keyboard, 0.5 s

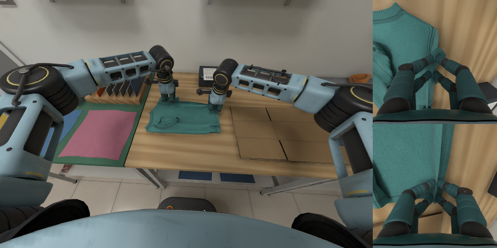R 134 457 431, 1 97 23, 5 -23 97, 0, tips 19 -5 132, 19 10 132, -19 7 132, -19 -8 132. L -81 433 468, 1 97 23, 5 -23 97, 0, tips 19 7 132, 19 -8 132, -19 -13 131, -19 3 131. Base. Head 3 54. Camera 490, 0 82 58, 100 0 0

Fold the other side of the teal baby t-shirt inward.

R> r1 s8 i8 L> a1 r1 s40 i8
